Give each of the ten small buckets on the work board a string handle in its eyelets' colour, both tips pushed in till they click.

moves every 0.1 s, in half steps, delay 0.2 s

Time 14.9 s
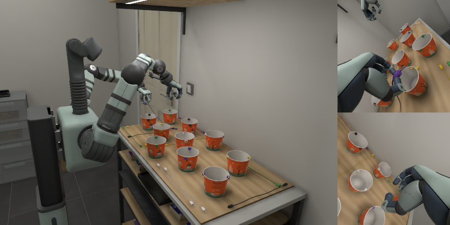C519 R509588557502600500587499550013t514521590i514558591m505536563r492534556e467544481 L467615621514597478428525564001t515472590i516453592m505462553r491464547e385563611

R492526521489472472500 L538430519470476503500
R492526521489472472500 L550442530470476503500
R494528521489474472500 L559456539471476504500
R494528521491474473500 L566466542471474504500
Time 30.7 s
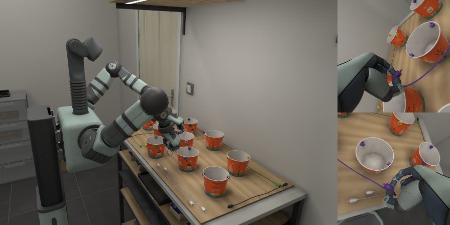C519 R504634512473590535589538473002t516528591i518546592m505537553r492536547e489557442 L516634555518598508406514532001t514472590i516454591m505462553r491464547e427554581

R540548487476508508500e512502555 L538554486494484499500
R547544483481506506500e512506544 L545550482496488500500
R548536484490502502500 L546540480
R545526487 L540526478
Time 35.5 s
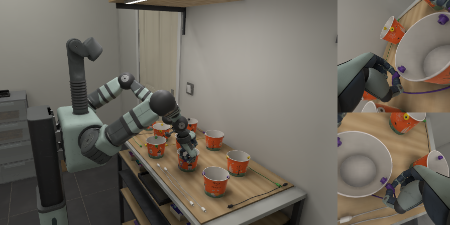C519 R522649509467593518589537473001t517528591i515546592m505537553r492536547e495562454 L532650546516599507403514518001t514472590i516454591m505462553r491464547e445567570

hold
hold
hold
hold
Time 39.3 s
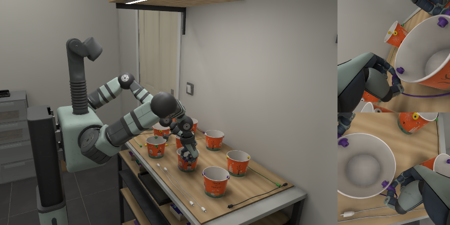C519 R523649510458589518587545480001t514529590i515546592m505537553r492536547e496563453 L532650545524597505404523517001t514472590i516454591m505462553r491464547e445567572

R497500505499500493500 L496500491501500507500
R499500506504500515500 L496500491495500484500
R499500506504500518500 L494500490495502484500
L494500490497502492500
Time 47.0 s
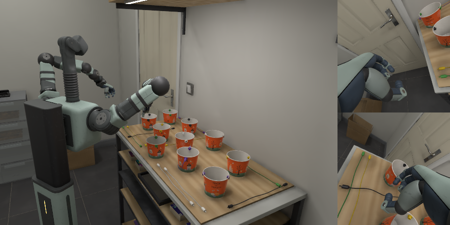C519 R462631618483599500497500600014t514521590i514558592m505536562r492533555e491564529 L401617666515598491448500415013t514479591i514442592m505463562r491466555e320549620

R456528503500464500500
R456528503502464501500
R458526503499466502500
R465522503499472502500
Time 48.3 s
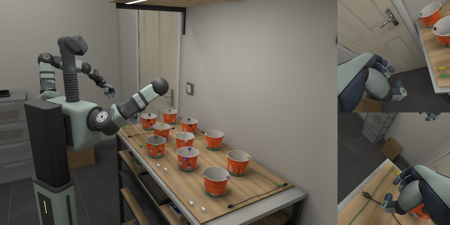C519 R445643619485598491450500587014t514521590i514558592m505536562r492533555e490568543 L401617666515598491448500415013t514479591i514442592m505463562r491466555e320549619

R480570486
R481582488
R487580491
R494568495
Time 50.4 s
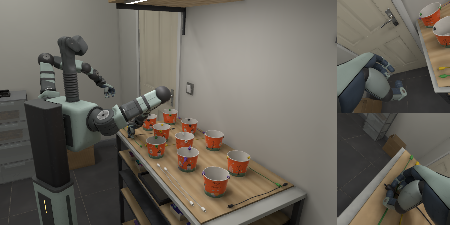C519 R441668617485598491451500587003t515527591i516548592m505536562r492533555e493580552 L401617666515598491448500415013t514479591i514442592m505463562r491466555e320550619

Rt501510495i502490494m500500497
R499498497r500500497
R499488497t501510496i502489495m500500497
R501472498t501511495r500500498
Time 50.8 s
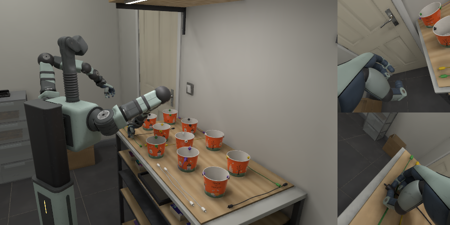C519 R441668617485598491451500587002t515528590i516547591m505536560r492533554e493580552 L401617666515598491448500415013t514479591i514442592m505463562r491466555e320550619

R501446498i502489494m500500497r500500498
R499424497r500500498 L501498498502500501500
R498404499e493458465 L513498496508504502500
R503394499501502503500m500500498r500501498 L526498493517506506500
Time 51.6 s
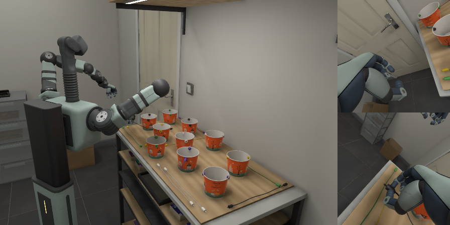C519 R442641617481598493454498589001t515528590i516546592m505536555r492534549e491569539 L406617666510599501444507418013t514479591i514442592m505463562r491466555e326547618

R583430517506522532500 L542498488533516514500
R588438522507520530500 L537498489531516513500
R590446530507520530500i502489493m500501499r500501499 L535498488530516515500
R589452536507522530500 L535498488530518515500
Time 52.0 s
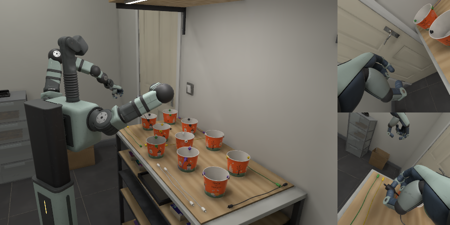C519 R454625619461592500467486594002t515528590i516546592m505537554r492535548e496573527 L415616664502598521435517426013t514479591i514442592m505463562r491466555e340542614

R591458541506522532500 L535498488530518515500
R588462547506522532500 L532500489529516517500
R585462554507522530500 L531500491529516517500
R583462557507522530500 L531500491529518517500
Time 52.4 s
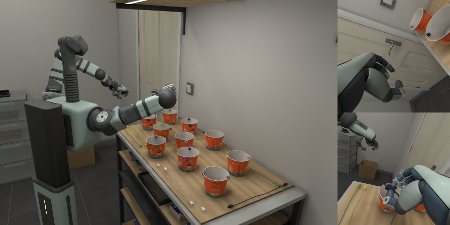C519 R475613627440579514489475596002t515528590i516546592m505538553r492536547e499579525 L424616663495589545423525441013t514479591i514442592m505463562r491466555e351541609

R577458561507520530500 L532500489529518517500
R571454563506520532500 L534500490529518517500
R561442562506522532500 L536500491528518516500
R549428558507524530500 L535502493528518516500e546516489
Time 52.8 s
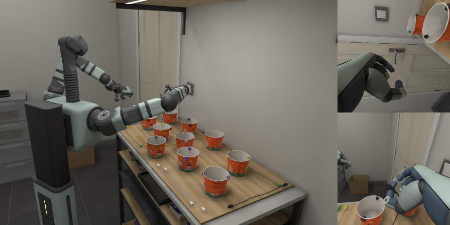C519 R493604639426562527510471595002t515528590i516546592m505538553r492536547e500585535 L431615662491576564413525457013t514479591i514442592m505463562r491466555e362541603

R521412551507524530500 L537502494529518517500e542522505
R495402545507522530500 L539500493529518517500e541524512
R469402540507522530500 L541502494529518517500e538528519
R453404537507522530500 L546502494529518517500e536534527
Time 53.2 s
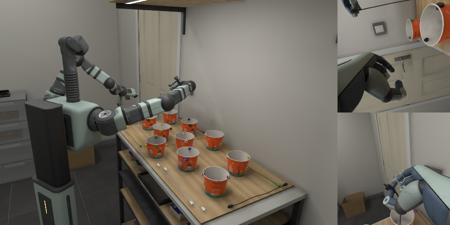C519 R504589652419543541531472591002t515528590i516546592m505538553r492536547e497588547 L440615661491560580406521474013t514479591i514442592m505463562r491466555e371544600

R440412539506522532500 L551502497530518515500e537536525
R434420543506522532500 L554502500530518515500e538536522
R427426546507522530500 L560504501529516514500e538542526
R424430549507522530500 L562504502527516513500e534546530
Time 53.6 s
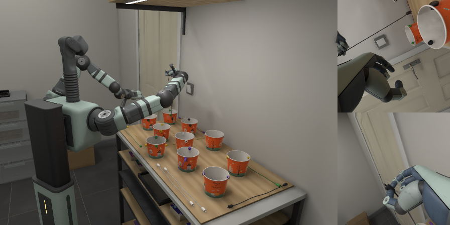C519 R496569661419521555551477583002t515528590i516546592m505538553r492536547e495584549 L450615660496541591401512490013t514479591i514442592m505463562r491466555e379550604

R422436553507522530500e472490546 L555504503524514510500e527542527
R423438555507522530500 L541502503521512508500e521534522
R428446554506520528500 L521498502e511520514
R435450548505518525500
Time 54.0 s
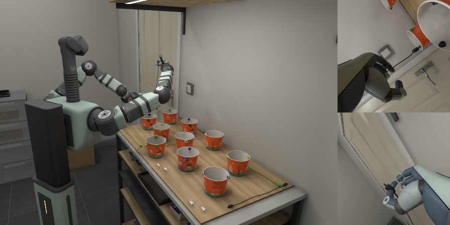C519 R481553672427500568567487573002t515528590i516546592m505538553r492536547e491581555 L464616661504522597400502503013t514479591i514442592m505463562r491466555e386558609

R451462536504514520500 L496498498
R468472524504510513500
R485486512
R494496504501502503500
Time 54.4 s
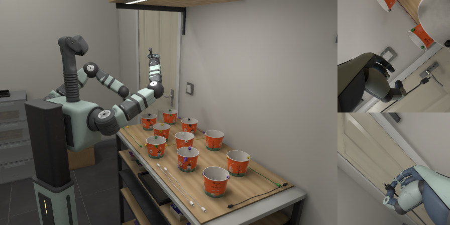C519 R468543683437485576577498564002t515528590i516546592m505538553r492536547e482577565 L467616662506517598400500506013t514479591i514442592m505463562r491466555e387560611

hold
hold
hold
hold
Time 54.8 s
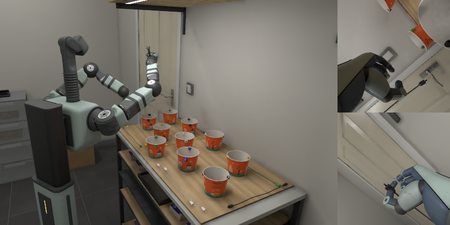C519 R467541685439482577579500562002t515528590i516546592m505538553r492536547e480576567 L467616662506518598400500506013t514479591i514442592m505463562r491466555e387560611

L496498500
R494500499 L496500500
hold
hold
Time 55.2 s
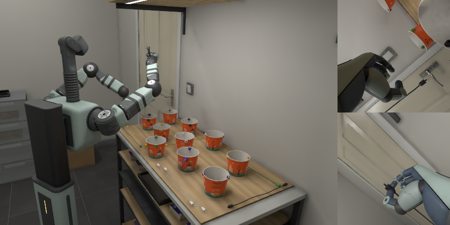C519 R467541685439482577579500562002t515528590i516546592m505538553r492536547e480576567 L467616662506518598400500506013t514479591i514442592m505463562r491466555e387560611

R496498498 L496498498
hold
L496498498
hold
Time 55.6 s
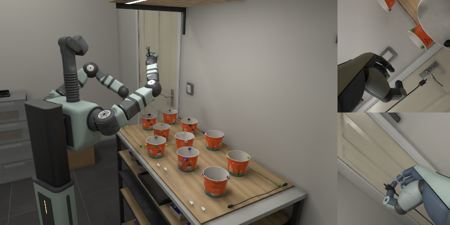C519 R467541685439482577579500562002t515528590i516546592m505538553r492536547e480576567 L467616662506518598400500506013t514479591i514442592m505463562r491466555e387560611

hold
hold
hold
hold
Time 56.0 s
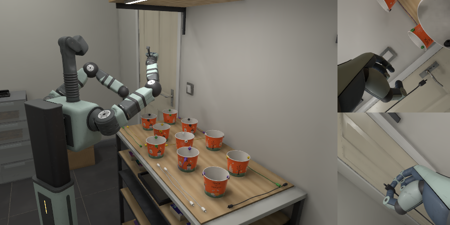C519 R467541685439483577579500562002t515528590i516546592m505538553r492536547e480576567 L466616662506518598400500506013t514479591i514442592m505463562r491466555e387560611

hold
R496498507 L497502519
R497498514 L499504538
R495500513t502511495i502489492 L499506555
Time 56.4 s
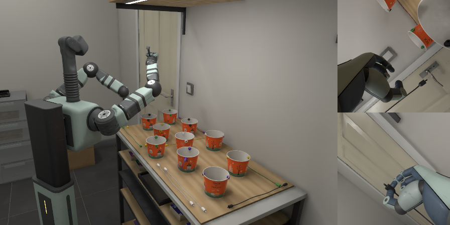C519 R467541685439483577579500562002t515528590i516546592m505538553r492536547e480576567 L466616662506518598400500506013t514479591i514442592m505463562r491466555e387560611

L499508560
L499508555
L499504542
L498500521
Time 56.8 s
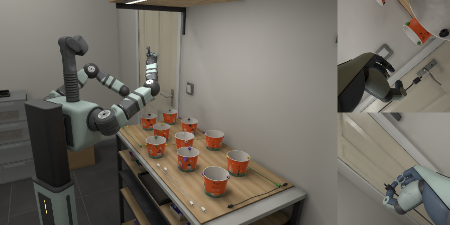C519 R467541688439483577579500562002t515528590i516546592m505538553r492536547e478576569 L467618672506518598400500506013t514479591i514442592m505463562r491466555e386563615

hold
hold
R496500498 L496498498
hold
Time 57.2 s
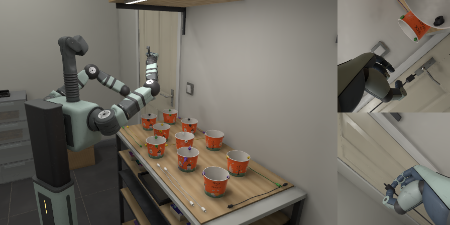C519 R467541687439483577579500562002t516527590i516546592m505538553r492536547e478576569 L467618678506518598400500506013t514479591i514442592m505463562r491466555e386564617

hold
hold
R498500499
hold
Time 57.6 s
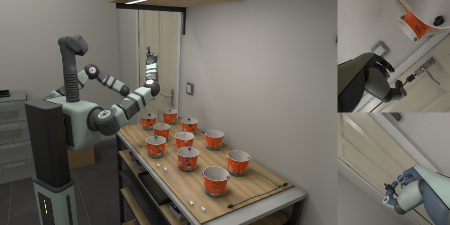C519 R467541687439483577579500562002t516527590i516546592m505538553r492536547e478576569 L467618678506518598400500506013t514479591i514442592m505463562r491466555e385564617

hold
hold
hold
L499510520506500501500
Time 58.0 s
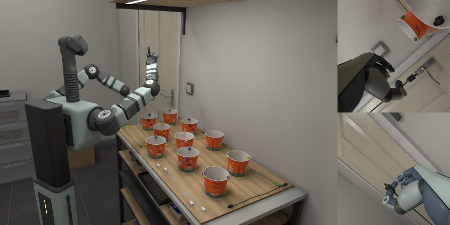C519 R467541687439483577579500562002t516527590i516546592m505538553r492536547e478576569 L467618678506518598400500506013t514479591i514442592m505463562r491466555e385564617

L500520540508502502500
L500520549506502501500
Rt500511495 L499510542504500500500
R495498497 L499504524
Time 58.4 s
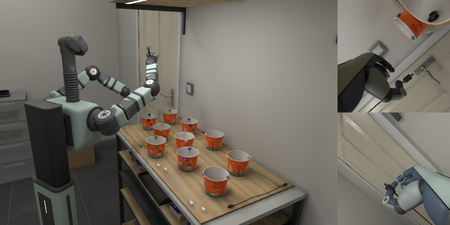C519 R467541687439482577579500562002t516527590i516546592m505538553r492536547e478576569 L467620682506515599400499506013t514479591i514442592m505463562r491466555e387567618

hold
hold
hold
hold
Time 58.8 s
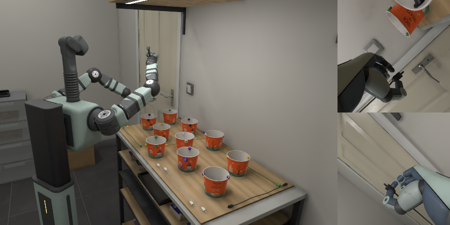C519 R467542688439483577579500562002t515528590i516546592m505538553r492536547e478576569 L468622689506513599400499506013t514479591i514442592m505463562r491466555e388570620

hold
hold
L498500499
hold
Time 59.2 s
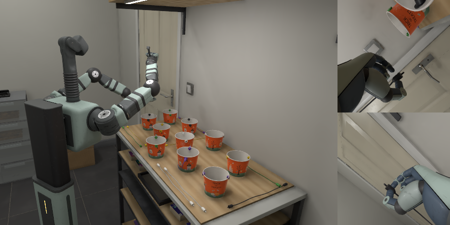C519 R467541687439483577579500562002t515528590i516546592m505538553r492536547e478576569 L468622688506513599400499506013t514479591i514442592m505463562r491466555e388570620

hold
hold
hold
hold
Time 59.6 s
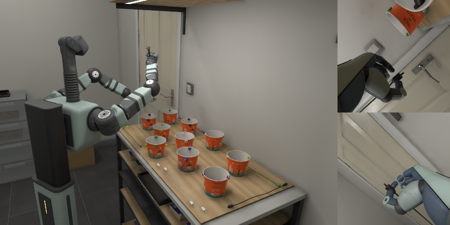C519 R467541687439483577579500562002t515528590i516546592m505538553r492536547e478576569 L468622688506513599400499506013t514479591i514442592m505463562r491466555e388570620

L494496499
L491496500t500499500i500502500
Lt500495500i501505500
Li501505500
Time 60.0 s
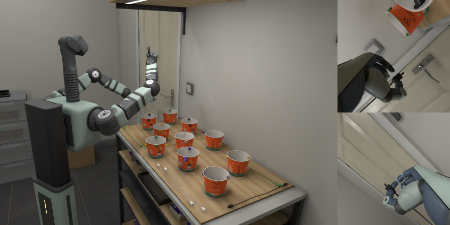C519 R467541687439483577579500562002t515528590i516546592m505538553r492536547e478576569 L468622688506513599400499506013t514479591i514442592m505463562r491466555e388570620

L496498498i500505500
Li500505500
Lt500499500i500505500
Lt500498500i501505500
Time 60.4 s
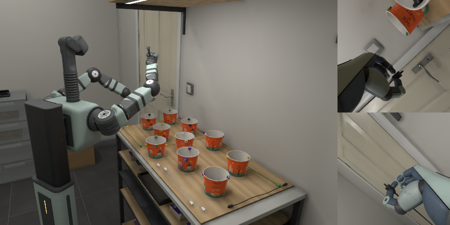C519 R467541687439483577579500562002t515528590i516546592m505538553r492536547e478576569 L467622689506513599400499506007t514475591i515447592m505463562r491466555e387569620

Lt500497500i501505500
Lt500501499i500501499
Lt501497498i501504497m500500499r500500499
Lt501492495i501508494m500500497r500500497
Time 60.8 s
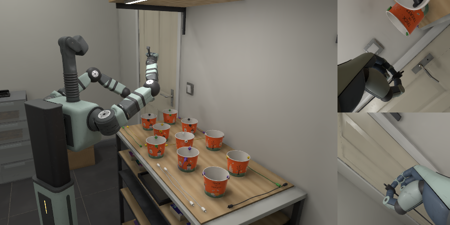C519 R467541687439483577579500562002t515528590i516546592m505538553r492536547e478576569 L467622689506513599400499506003t514473591i516452593m505463562r491466555e387569620

Lt501489495i502510494
Li502509495m500500497
Lt501490496i502510495m500500497r500500498
Lr500500498
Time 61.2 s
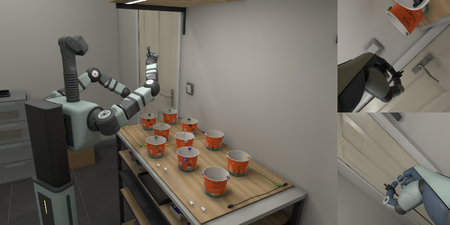C519 R467541687439483577579500562002t515528590i516546592m505538553r492536547e478576569 L467622689506513599400499506001t515472590i516453591m505463560r491466554e387569620

Lm500500497r500500498
Lr500500498
hold
Lm500500498r500499498
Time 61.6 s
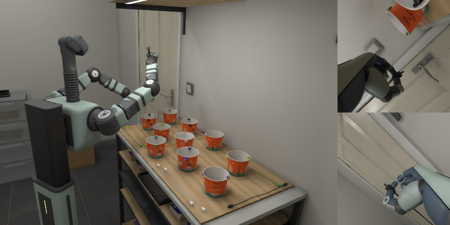C519 R467541687439483577579500562002t515528590i516546592m505538553r492536547e478576569 L467622689506513599400499506001t514472590i516454591m505463557r491466551e387569620

hold
hold
Lm500499499r500499498
Rt500510496
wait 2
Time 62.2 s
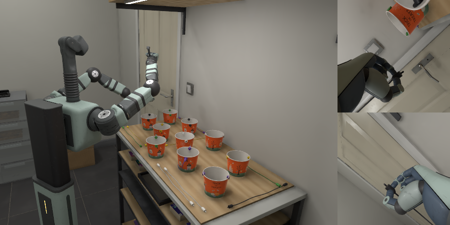C519 R467541687439483577579500562002t515528590i516546592m505538553r492536547e478576569 L467622689506513599400499506001t514472590i516454591m505463554r491465548e387569620

hold
hold
hold
hold
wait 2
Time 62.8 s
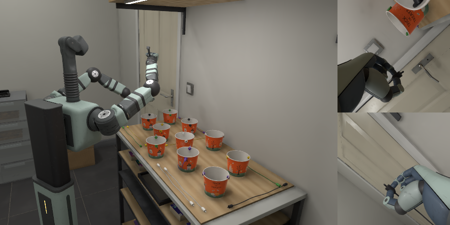C519 R467541687439483577579500562002t515527590i516546592m505538553r492536547e478576569 L467622689506513599400499506001t514472590i516454591m505462553r491464547e387569620

R497516496491500500500t501512494i503487490 L477498479491504496500t502488494i502512493e475482510
R496536496482498500500t501515492i504485488 L454498459481508493500t503485492i503514491e452460512
R495554493475498501500t501516492i504484488 L433494442474510489500t503484492i503514490e432446511
R496566491470498503500 L424494433469510487500t503483491i503515490e421444510
R503572490467500504500 L426490434467510486500r500499500e415450509
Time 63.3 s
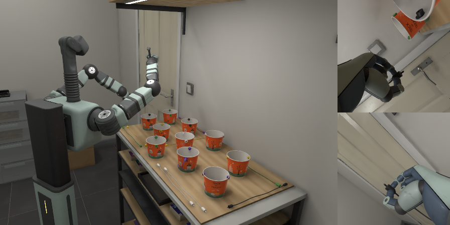C519 R467547687439489578578506562002t514528590i516546592m505538553r492536547e479576568 L461622683510521597401503510001t515472590i516454591m505462553r491464547e382565621

R506578487462500503500 L434490440464512487500
R510580485461500503500 L444486447463512488500
R512578481461500503500 L453480456462510490500
R517578475462502503500 L465474467462508490500
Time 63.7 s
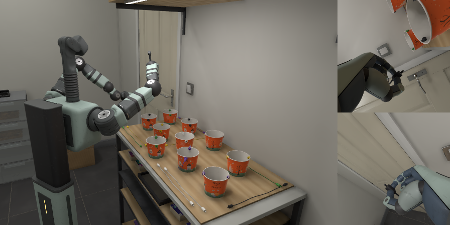C519 R468563685438507578577523559002t514528590i516546592m505538553r492536547e480575566 L447621669521542588403516516001t515472590i516454592m505462553r491463547e364554622

R520578470461504503500 L479472478463506493500
R522578466461504503500 L494472490464506495500
R522576462461502503500 L504470500464504495500
R518576455461502503500 L514472512463502497500
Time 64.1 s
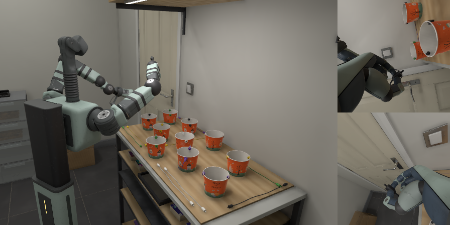C519 R472581680439528575578540548002t514528590i516546592m505538553r492536547e480574565 L441617663529563572405527515001t515472590i516454592m505462553r491463547e348549623

R516574450459502502500 L523472521462502499500
R510570445460504500500 L529478526463502502500
R503570441460502500500e496502504 L533484532463502502500
R491570437462500501500 L533494537462502503500
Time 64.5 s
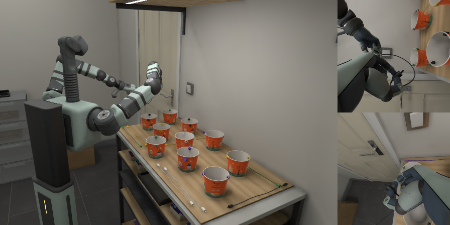C519 R476598671440547565578554533002t514528590i516546592m505538553r492536547e480573565 L445612665531579552406532509001t515472590i516454592m505462553r491463547e344551625

R483568436462500499500e496494500 L534504539462502503500
R472564432462500499500e491478491 L529518537462502505500
R461560431462498499500e486472493 L521528533461502503500
R447556431465496498500e482472495 L512540526461502503500
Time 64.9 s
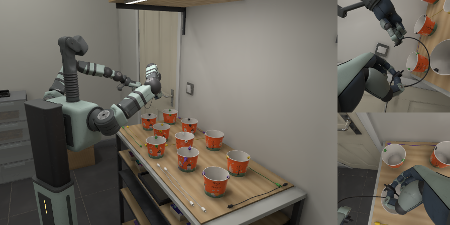C519 R475611660440561552578560519002t514528590i516546592m505538553r492536547e480573564 L452611672530590532405531502001t515472590i516454592m505462553r491463547e351557631

R438554433467494499500e479476501 L502552523462502503500
R431552436470494498500e479482507 L493560514463504502500
R429548442471494499500e474484512 L487564509464504500500
R436538450476494499500e473486513 L482558504469502500500
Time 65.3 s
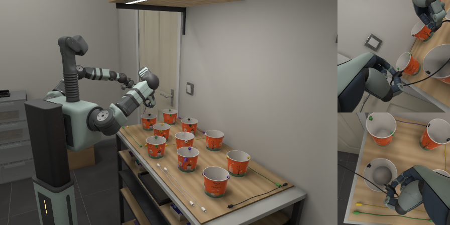C519 R463625643440573532578562503002t514528590i516546592m505538553r492536547e477567562 L455622678527596501404527494001t515472590i516454592m505462553r491463547e358569638

R448528461482494500500 L484546501478502500500
R471514478491496500500 L490524497488502501500
hold
hold
